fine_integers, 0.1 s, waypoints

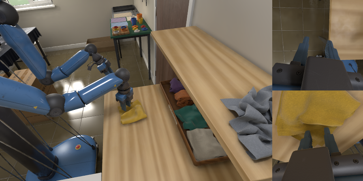R 564 11 42, -4 3 -100, -69 -73 0, 31. L 493 276 90, 41 -6 -91, -16 -99 0, 40. Base. Camera 590 -596 668, 5 76 -65, 99 -13 -8
56430,1121,4173,-29032,11512,758,3100,49327,27627,8994,30283,-2434,6653,4001,0,0,0

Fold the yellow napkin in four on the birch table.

56393,1170,3909,-29030,11662,693,3100,49314,27664,8971,30285,-2434,6653,4001,35,-1,0
